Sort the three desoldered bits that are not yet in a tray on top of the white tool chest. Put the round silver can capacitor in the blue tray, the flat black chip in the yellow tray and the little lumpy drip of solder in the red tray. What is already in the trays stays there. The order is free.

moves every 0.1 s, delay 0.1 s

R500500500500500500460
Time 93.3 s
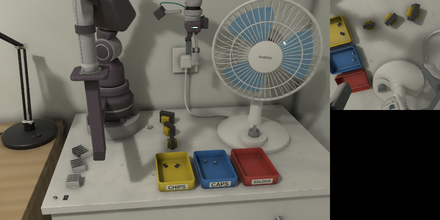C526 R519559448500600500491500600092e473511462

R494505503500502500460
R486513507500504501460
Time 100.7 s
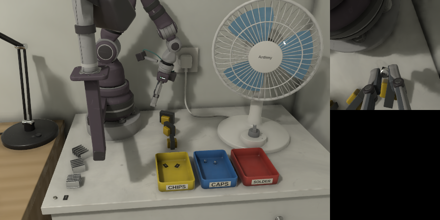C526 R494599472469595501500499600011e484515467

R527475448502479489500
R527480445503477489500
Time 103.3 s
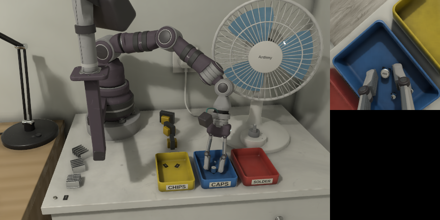C526 R532613408489594468406500534022e504546449

R499486501500501500500
R496471501501501500500
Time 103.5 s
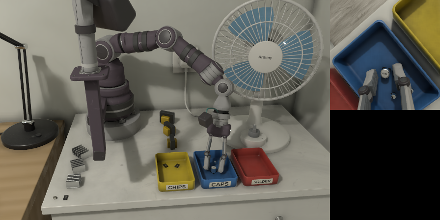C526 R532613408489594468406500534022e504546449

R489456503502503500500
R481448504502505499500
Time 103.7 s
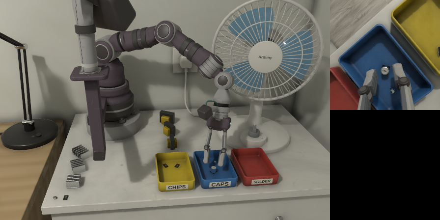C526 R531607408489594468406500535022e504543450

R471447508503507498500
R462451510504509497500
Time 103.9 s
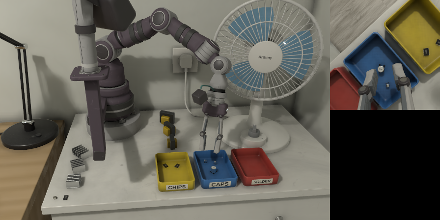C526 R527597409488595470407501538022e501535452

R454458512506511497500
R449464514507513497500
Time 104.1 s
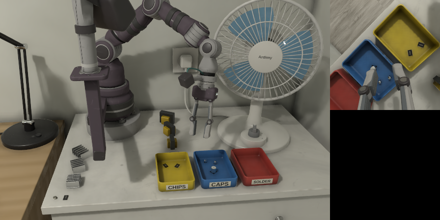C526 R520589411489596473410502543022e496526454

R445470515507514496500
R442475515507515494500
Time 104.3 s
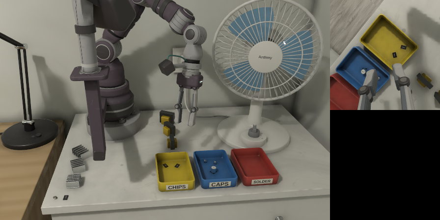C526 R511582413489597478413502550022e489519457

R440479515507516493500
R440481515508517491500
